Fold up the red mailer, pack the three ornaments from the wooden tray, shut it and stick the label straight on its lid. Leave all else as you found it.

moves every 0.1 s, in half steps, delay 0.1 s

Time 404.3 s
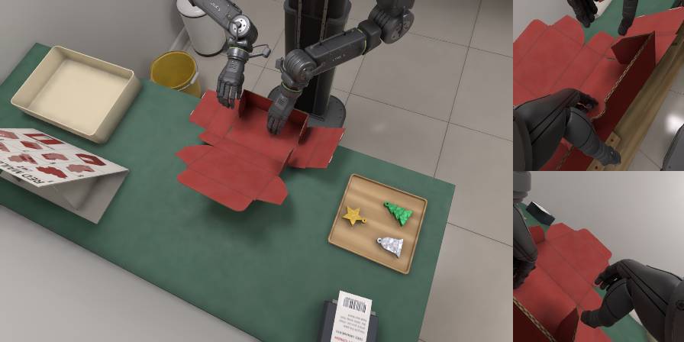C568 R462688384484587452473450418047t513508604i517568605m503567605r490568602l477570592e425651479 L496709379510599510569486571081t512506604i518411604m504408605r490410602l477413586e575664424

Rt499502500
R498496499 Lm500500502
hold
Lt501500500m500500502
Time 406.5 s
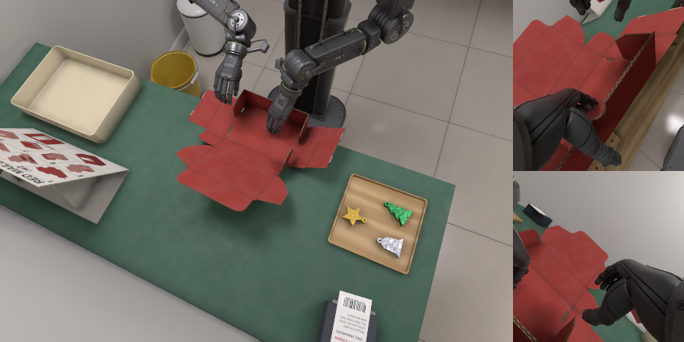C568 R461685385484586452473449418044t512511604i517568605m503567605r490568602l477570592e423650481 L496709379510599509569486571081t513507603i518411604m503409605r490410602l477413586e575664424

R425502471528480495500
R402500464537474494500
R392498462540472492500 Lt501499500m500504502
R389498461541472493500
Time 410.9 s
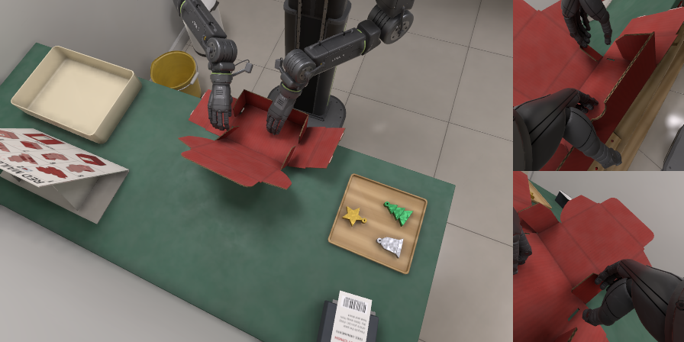C568 R455698372497597476487476404044t512511604i518568605m503567605r490568602l477570592e423652470 L496709379510599509569486571081t513507603i518411604m503410605r490410602l477413586e575664424

hold
R511506482500510500500i500500501
R521512469500520500500
R526518459500522500500 Lt499500500
R524520459500520500500 Lm501503501
R517522463500514500500
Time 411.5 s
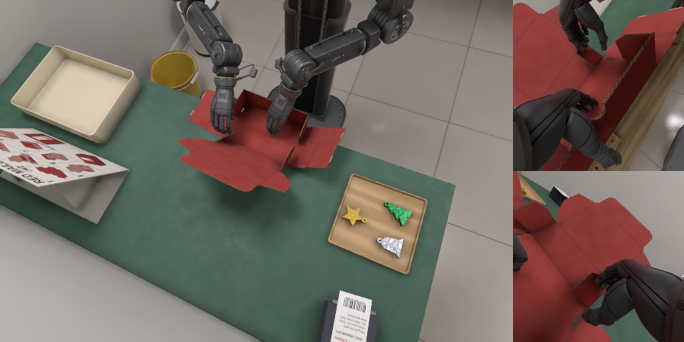C568 R458699368495597476480476405044t512511604i518567606m503567605r490568602l477570592e428655467 L496709379510599509569486571081t513507603i518411604m503410605r490410602l477413586e575664424

R513522468i500501499 Lm501503502
R508524471500506500500
R508522473
R506518477500504500500 Lt500499500m500504502
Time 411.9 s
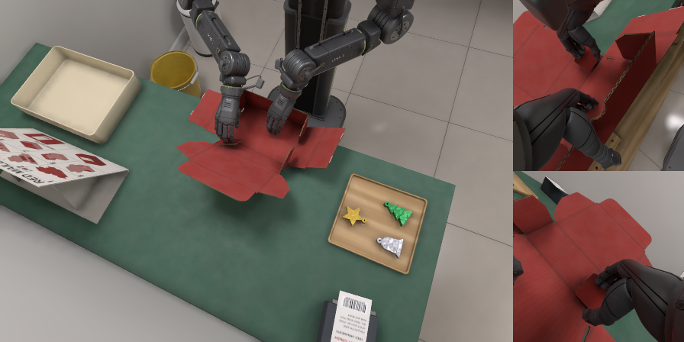C568 R460703363494597476474476407044t512511604i518567605m503567605r490568602l477570592e434659462 L496710379510599510569486571081t513507603i518411604m504410605r490410602l477413586e575664424

R505514483
R503506490
R500498500
R496486515 Lm500504503
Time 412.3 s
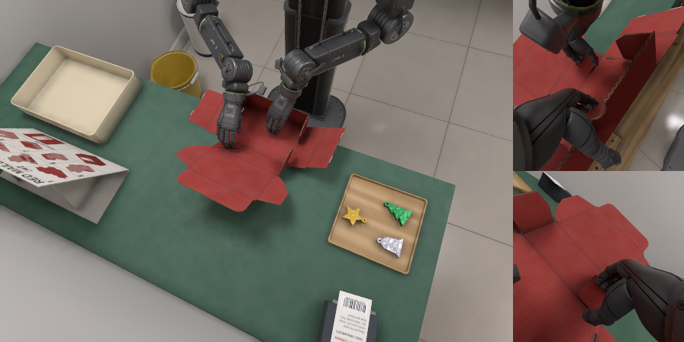C568 R460705360494597476473476407044t512511604i518567605m503567605r490568602l477570592e437660460 L496710379510599510569486571081t513506603i518411604m504410605r490410602l477413586e575664424

R492476529
R487468538
R484466543502498501500 Lt501500500
R479468544502496501500e459478536
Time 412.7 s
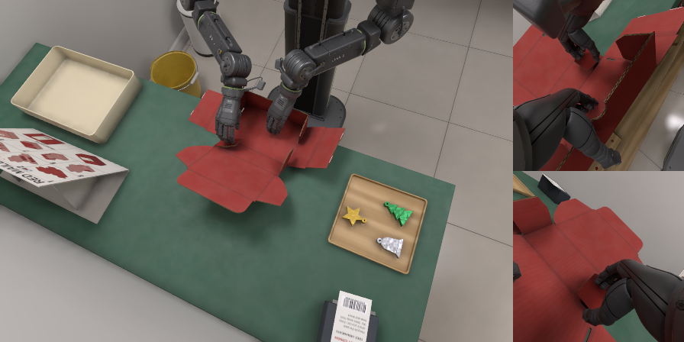C568 R460702364494597476473475407044t512511604i518568605m503567605r490568602l477570592e435659463 L496709379510599509569486571081t513506603i518411604m504410605r490410602l477413586e575664424

R475468545502494501500e452474538
R478462550500492500500e449468542
R482452555500490500500
R484446558504488495500
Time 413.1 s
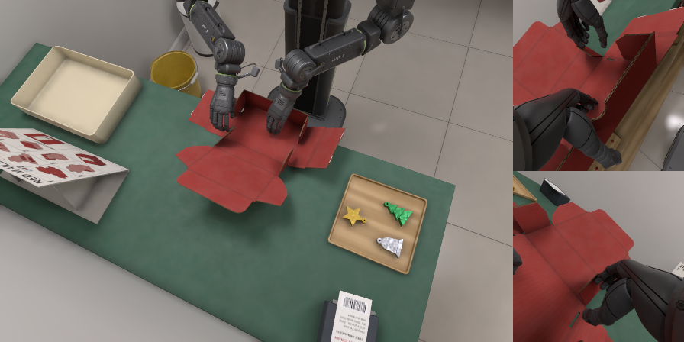C568 R456696371494597477475476406044t512511604i518568605m503567605r490568602l477570592e428655470 L496709379510599509569486571081t514506603i518411604m504410605r490410602l477413586e575664424

R481450555505484489500 Lt499500500
R468462541508482477500
R456474525512482466500
R444484514516482459500
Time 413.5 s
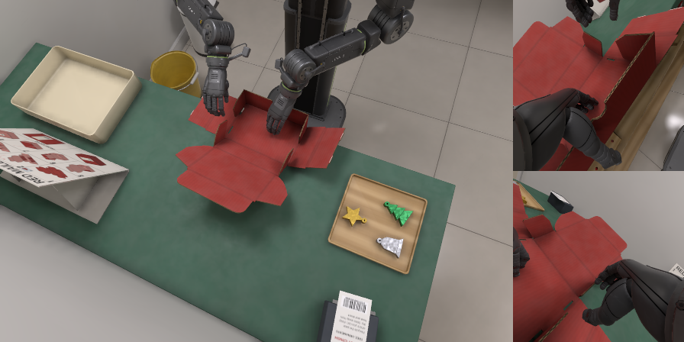C568 R453689380500598478481478404044t512511604i518568605m503567605r490568602l477570592e418647477 L496709379510599509569486571081t513506603i518411604m503410605r490410602l477413586e575664424

R440486508515480454500 Lm500504502
R438488506515480454500
R436488505515482454500
R434488504515482454500
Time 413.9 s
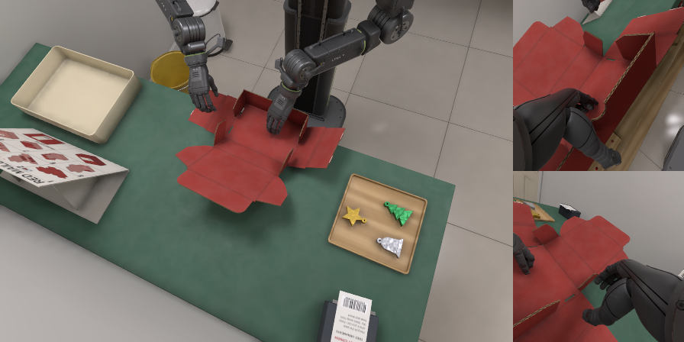C568 R446687383524596487489490401044t512511604i518568605m503567605r490568602l477570592e405633477 L496709379510599509569486571081t513506603i518411604m503410605r490410602l477413586e575664424

R435488503514486456500
R449488498509492467500
hold
R485496496
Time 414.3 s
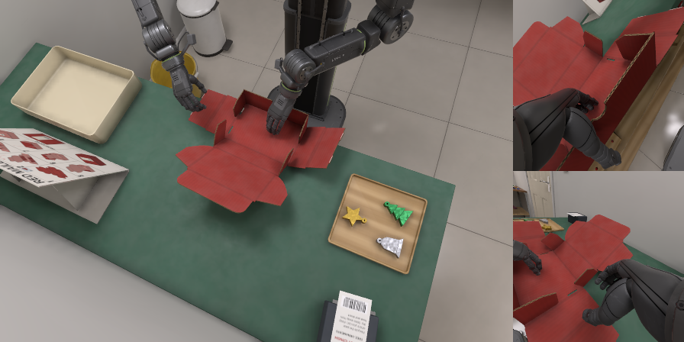C568 R437685385546589498497500400044t512511604i518568605m503567605r490568602l477570592e396620474 L496709379510599509569486571081t513506603i518411604m503411605r490410602l477413586e575664424

hold
hold
hold
Lm500503501
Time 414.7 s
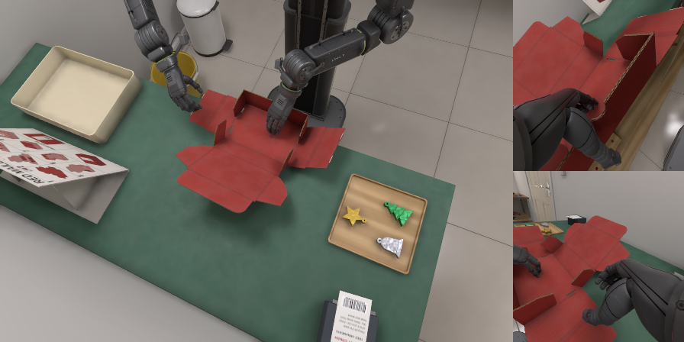C568 R435684384550587499497500400044t512511604i518568605m503567605r490568602l477570592e396618474 L496709379510599509569486571081t513506603i518411604m503411605r490410602l477413586e575664424

hold
hold
hold
Lt501500500
hold
Lm501503503
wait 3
Lt499500500
hold
hold
Rt503497500i500497500m500504499r500503500l500503500
Rt504483501i500488501m500517500r500515500l501510498
Rt504477498i500488500m500521500r499520498l499517494
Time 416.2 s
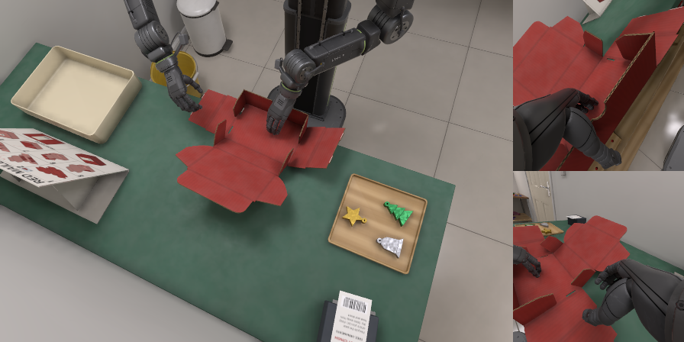C568 R435684384550587499497500400045t513510604i518568605m503568605r490568602l477570592e396618474 L496709379510599509569486571081t513507603i518411604m503410605r490410602l477413586e575664424

Rt503474495i500490500m500521499r499520497l498514494
Rt501480493m500520496r499517496l497510495
Rm500516496r499512497l497508495
Rt500494497m500512497r499509498l498508494
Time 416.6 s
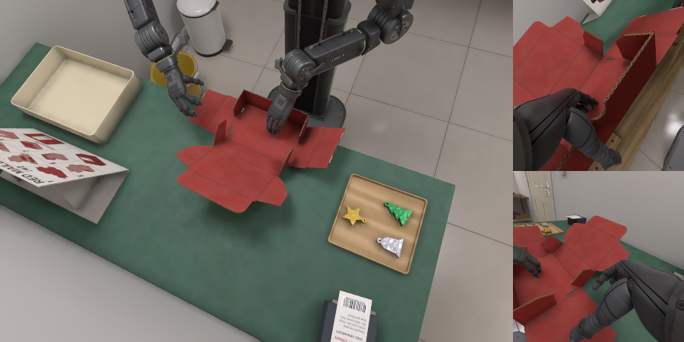C568 R435684384550587499497500400079t517483601i518555605m503593604r489592599l475587586e396618474 L496709379510599509569486571081t513507603i518411604m503410605r490410602l477413586e575664424

Rm500508498r499507498l498506495
Rr499506498l499504497
hold
Rr500502499
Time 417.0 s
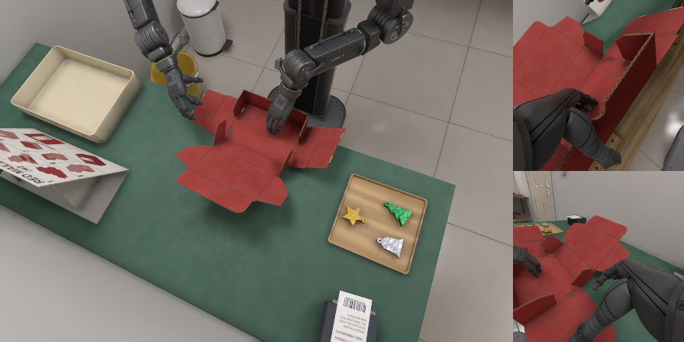C568 R435684384550587499497500400081t517477598i518555605m503607601r488603597l473593582e396618474 L496709379510599509569486571081t513507603i518411604m503410605r490410602l477413586e575664424

hold
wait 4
R501500498501500496500
R492502492508504488500 Lm500502502
R484504483517510476500
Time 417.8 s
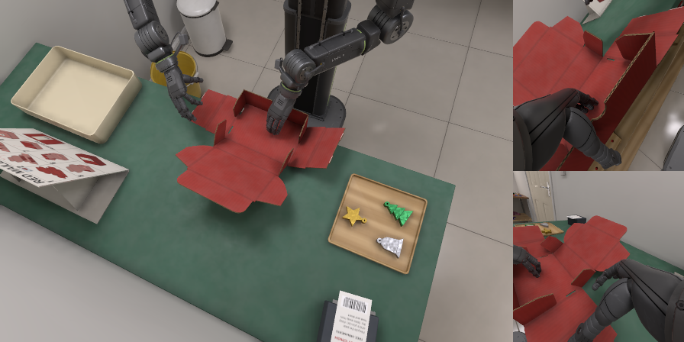C568 R435684384550587499497500400081t517477598i518555605m503607601r488605596l473596580e396618474 L496709379510599509569486571081t513507603i518411604m503410605r490410602l477413586e575664424

R477506477523514469500
R475506472527516464500
R475506472527518462500
R475504472527518462500
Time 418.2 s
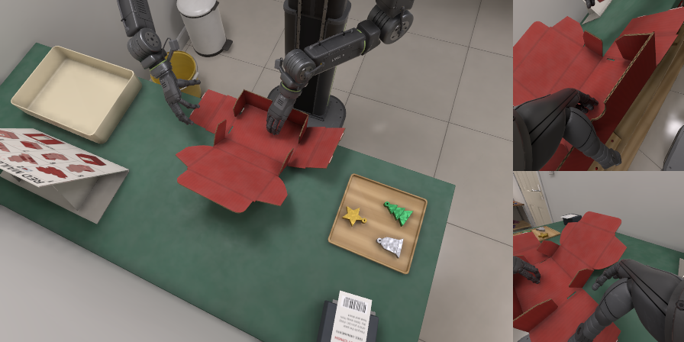C568 R433685382562578504492511401081t517477598i518555605m503607601r488605596l473596580e396621471 L496709379510599509569486571081t513507603i518411604m503410605r490410602l477413586e575664424

R474506474527518462500
R474506474527518462500
R474506474527518462500
R474506474527518462500
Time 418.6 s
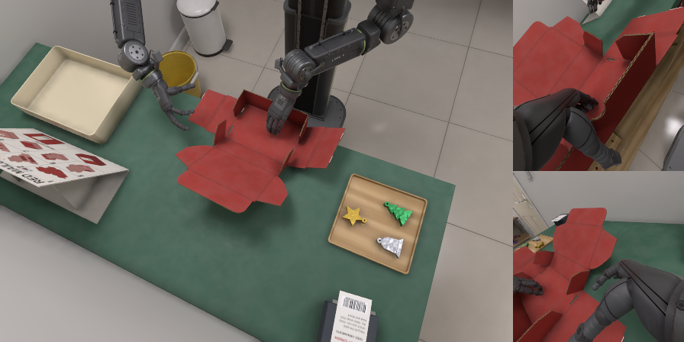C568 R429686378578562508487528405081t517477598i518555605m503607601r488605596l473596580e398625466 L496709379510599509569486571081t513507603i518411604m503410605r490410602l477413586e575664424

R474506474527518462500
R474506474527518462500
R476508475527518462500
R480510474527516464500
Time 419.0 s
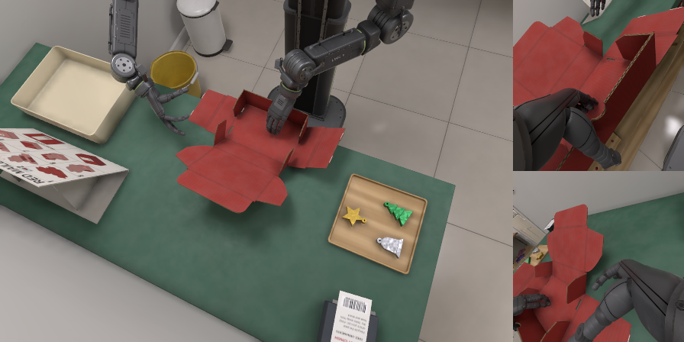C568 R425686374590543508486545412081t517477598i518555605m503607601r488605596l473596580e400629459 L496709379510599509569486571081t513507603i518411604m503410605r490410602l477413586e575664424

R496526470523512469500e523524440
R518540464517506478500
R545544459510500486500
R564538456
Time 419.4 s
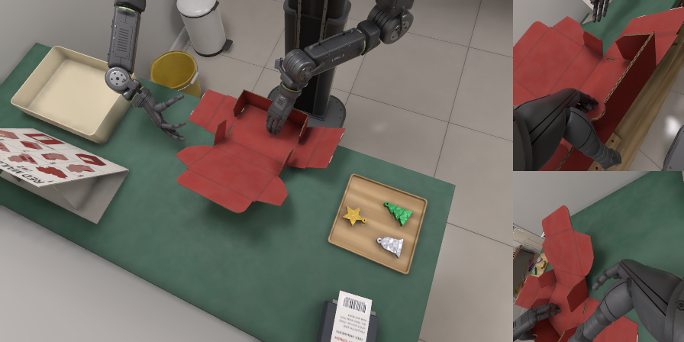C568 R423689370597525505489558420081t517477598i518555605m503607601r488605596l473596580e404633451 L496709379510599509569486571081t513507603i518411604m503410605r490410602l477413586e575664424

R577524455502498499500 Lt500500501
R582510459 L505516504
R584498465498500501500
R586490476491500502500 Lt501499500
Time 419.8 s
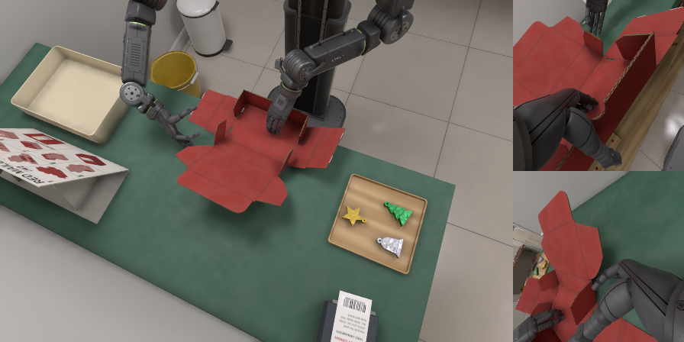C568 R434693363597522507492561421081t517477598i518555605m503607601r488605596l473596580e409638444 L496709379510599509569486571081t513507603i518411604m503410605r490410602l477413586e575664424

R576488496482504503500
R564488516476506504500e494510552
R551490533470510504500m501501500e493510571
R544492543466512503500e498512581
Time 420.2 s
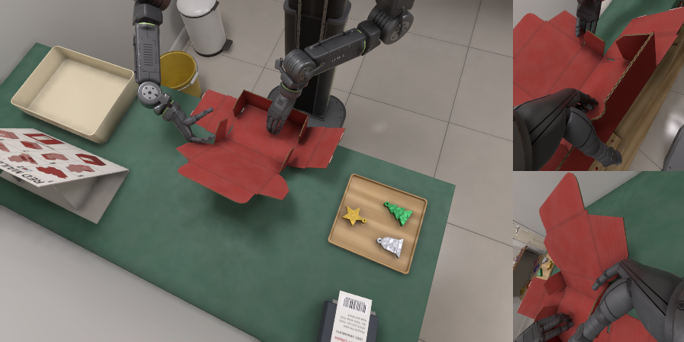C568 R446692361597524504490555417081t517477598i518555605m503607601r488605596l473596580e410640447 L496709379510599509569486571081t514506603i518411604m503410605r490410602l477413586e575664424

R540498549462516504500m502502500
R538506548461518506500m501501500 Lt499500500
R540514549460522508500m501499500
R538516548460526508500m499497500 Lt499499500
